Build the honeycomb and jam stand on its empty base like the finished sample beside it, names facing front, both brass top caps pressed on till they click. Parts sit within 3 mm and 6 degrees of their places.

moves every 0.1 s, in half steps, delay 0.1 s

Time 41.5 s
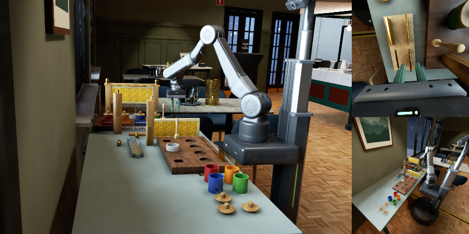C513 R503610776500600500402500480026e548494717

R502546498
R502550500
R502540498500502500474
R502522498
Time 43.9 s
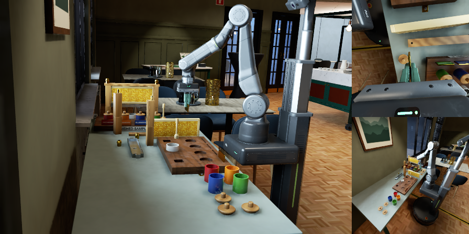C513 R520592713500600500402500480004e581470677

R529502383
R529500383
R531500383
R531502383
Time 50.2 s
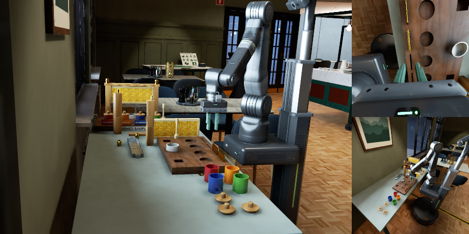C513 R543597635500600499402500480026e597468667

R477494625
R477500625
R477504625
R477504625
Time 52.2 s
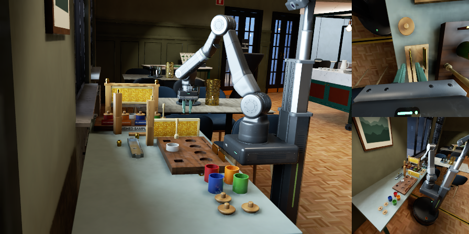C513 R520608756500600499402500481026e559483705

hold
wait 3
R502498496
hold
hold
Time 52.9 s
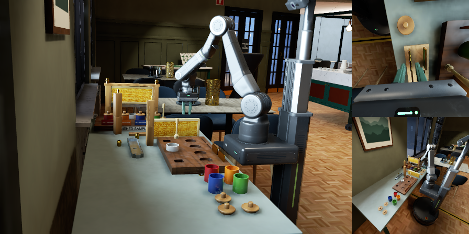C513 R520610756500600500402500480026e558483705

R500504498
R502524498500498500500
R502544500
R502550500
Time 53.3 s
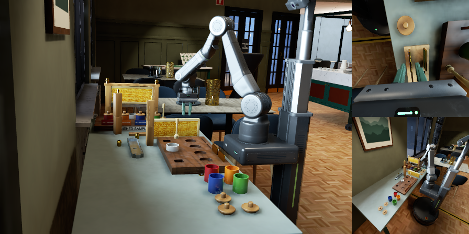C513 R520613756500600500402500480026e556485708

R502544498500500500474
R502526498
hold
hold
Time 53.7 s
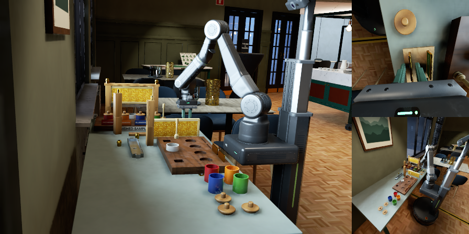C513 R520621756500600500402500480020e552488710

hold
hold
R500494498
R500474498
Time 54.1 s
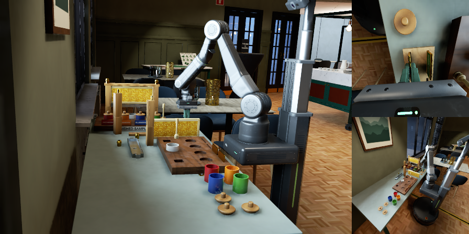C513 R520621756500600500402500480004e552488710

R502448494
R507418476
R510402454
R515412425
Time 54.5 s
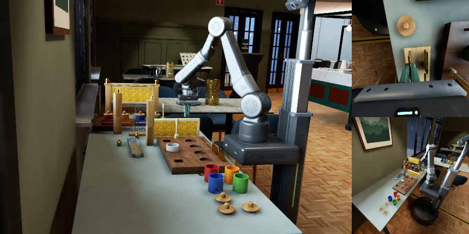C513 R521608752500600500402500480004e562480700

R518434403
R521454389
R521468381
R523480377
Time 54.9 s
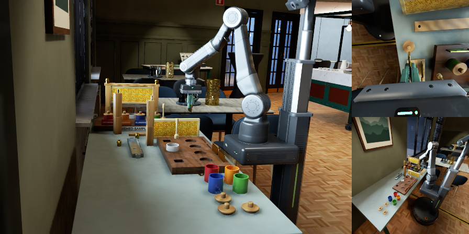C513 R525594731500600500402500480004e577471683

R523488375
R523494375
R523500375
R521502375
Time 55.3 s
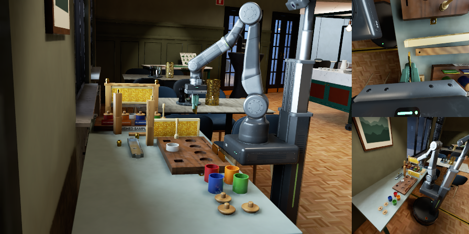C513 R530592703500600501402500480004e592469673

R521502375
R521504377
R521504377
R521508375
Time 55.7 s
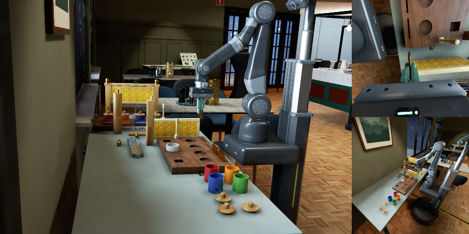C513 R535592676500600501402500480004e601468671

R521514375498502500500
R521524379
R521538383
R516558399
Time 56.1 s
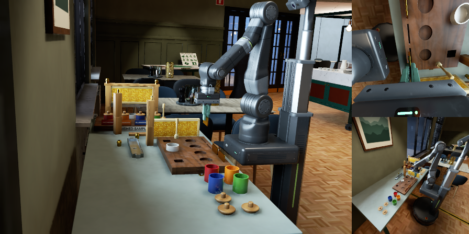C513 R541596650499600501402500480004e597468668

R511574420
R506570454
R503554484
R500528498
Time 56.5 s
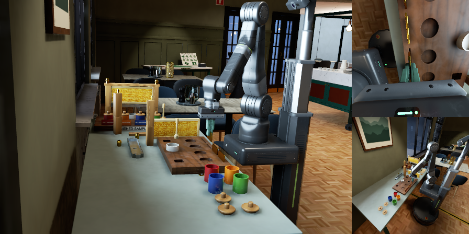C513 R543611635500600500402500480004e583471652

R500508500
hold
hold
hold
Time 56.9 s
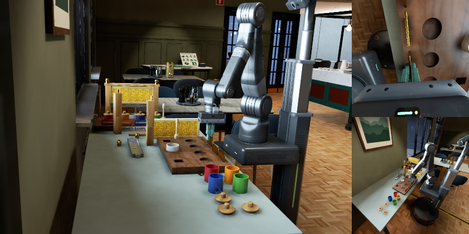C513 R543613635500600500402500480004e582472651

hold
R500500502
hold
R500500502
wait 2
R500500500502500500500
R500502502508500500500
R500504502514500503500
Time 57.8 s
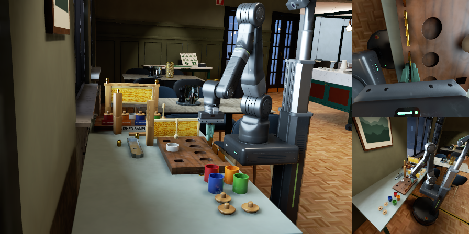C513 R543613636500600503402500481004e581472650

R500506500512500503500
R502508500
R500508498
R500506496
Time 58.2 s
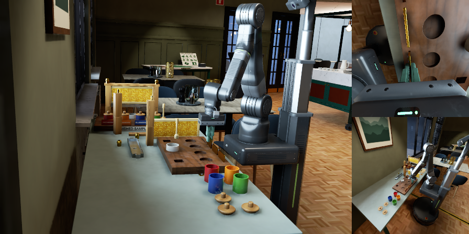C513 R543615635499600508402500481004e580473647

R500504498492500500500
R500504502484500497500
R500506502486500497500
R500508502
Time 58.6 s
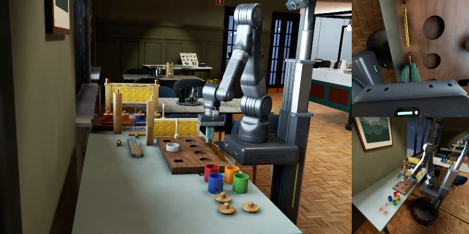C513 R543616635500600500402500480004e578473648

R500510502
R502510502
hold
R500502502
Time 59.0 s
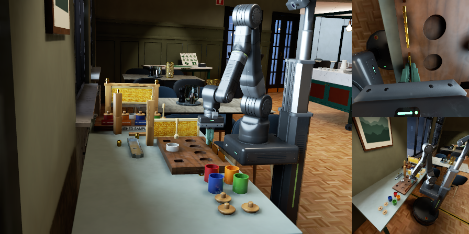C513 R543618635500600500402500480004e577474646

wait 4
R500500500
hold
hold
hold
R500500502500500500517
hold
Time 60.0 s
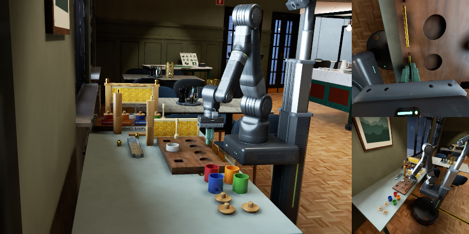C513 R543618635500600500402500481004e577474646

hold
hold
R502496500
R502480500
